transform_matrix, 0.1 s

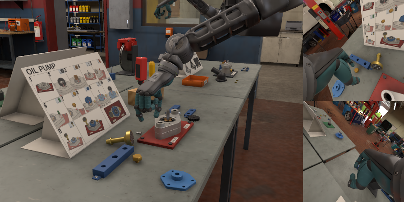R 441 -417 388, 1 -1 -100, 100 2 1, 13, tips 17 27 107, 17 67 108, 6 43 74, -10 41 66. L 452 653 124, 0 0 -100, -76 -66 0, 25, tips 15 -19 125, 15 -74 126, 6 -44 74, -10 -40 66. Base. Camera 397 1468 417, 6 -96 -29, -100 -6 1
right matrix: -0.016 1.000 0.006 0.441 1.000 0.016 -0.006 -0.417 -0.006 0.006 -1.000 0.388; gripper: 0.013; thumb: 0.017 0.027 0.107; index: 0.017 0.067 0.108; middle: 0.006 0.043 0.074; ring: -0.010 0.041 0.066
left matrix: 0.656 -0.755 0.000 0.452 -0.755 -0.656 0.004 0.653 -0.003 -0.003 -1.000 0.124; gripper: 0.025; thumb: 0.015 -0.019 0.125; index: 0.015 -0.074 0.126; middle: 0.006 -0.044 0.074; ring: -0.010 -0.040 0.066
base: 0.000 0.000 0.000

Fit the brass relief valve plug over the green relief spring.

right matrix: -0.016 1.000 0.006 0.441 1.000 0.016 -0.005 -0.417 -0.005 0.006 -1.000 0.388
left matrix: 0.848 -0.530 -0.001 0.463 -0.530 -0.848 0.004 0.679 -0.003 -0.003 -1.000 0.124; ring: -0.010 -0.040 0.065
